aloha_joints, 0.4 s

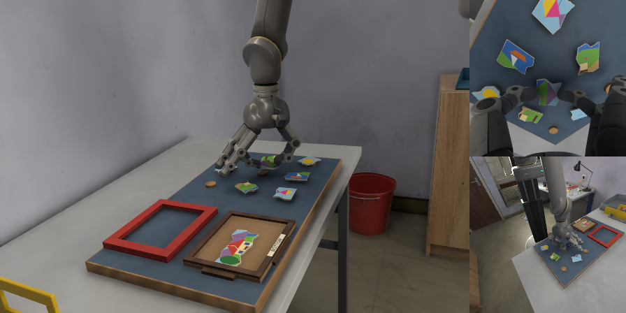R joints 0 65 4 100 -9 16 -51, 579 33 814, 3 4 -100, 60 80 5, 33, tips 0 -30 158, 30 120 161, 0 27 160, -30 118 163. Torso joints 943. Base. Camera 37 768 1182, 62 -70 -35, -77 -63 -9
[0.007, 1.131, 0.063, 1.738, -0.162, 0.282, -0.896, 0.22, 0.000, -0.030, 0.158, 0.030, 0.120, 0.161, 0.000, 0.027, 0.160, -0.030, 0.118, 0.163, 0.943, 0.000, 0.000, 0.000]

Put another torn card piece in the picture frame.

[-0.199, 1.067, 0.013, 1.865, 0.017, 0.193, -0.613, 0.20, 0.000, -0.029, 0.157, 0.030, 0.119, 0.162, 0.000, 0.025, 0.159, -0.030, 0.119, 0.161, 0.943, 0.000, 0.000, 0.000]
